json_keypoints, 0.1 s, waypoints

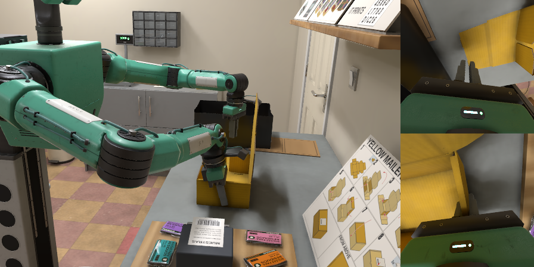R 610 -65 23, 26 1 -97, 1 -100 0, 9. L 607 341 100, -1 0 -100, -43 -90 0, 11. Base. Camera 672 -1046 565, -13 94 -32, 99 15 2
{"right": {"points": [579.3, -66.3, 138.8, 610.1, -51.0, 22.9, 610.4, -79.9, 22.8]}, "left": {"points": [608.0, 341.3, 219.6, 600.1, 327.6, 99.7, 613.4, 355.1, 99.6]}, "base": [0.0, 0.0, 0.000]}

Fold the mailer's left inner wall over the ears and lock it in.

{"right": {"points": [580.1, -73.0, 137.8, 611.3, -61.9, 22.0, 611.4, -82.3, 21.9]}, "left": {"points": [608.0, 344.7, 207.0, 601.7, 330.4, 87.1, 612.3, 359.0, 87.0]}}
